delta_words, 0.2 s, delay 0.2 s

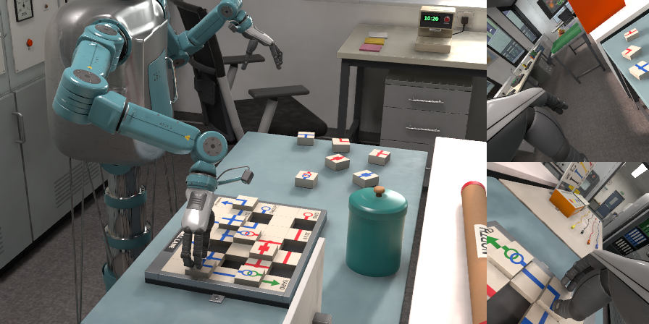R -82 729 1227, 0 100 0, -29 0 -96, 26, tips 15 25 124, 21 67 125, 4 66 125. L 65 607 2261, 0 100 0, -99 0 -14, 96, tips 15 12 123, 21 -106 124, 4 -106 125. Base. Camera 789, 0 39 92, 100 -1 0

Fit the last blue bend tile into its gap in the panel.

R right 1 down 17 near 1 close 10t500510498i500493499m500497499 B500500500
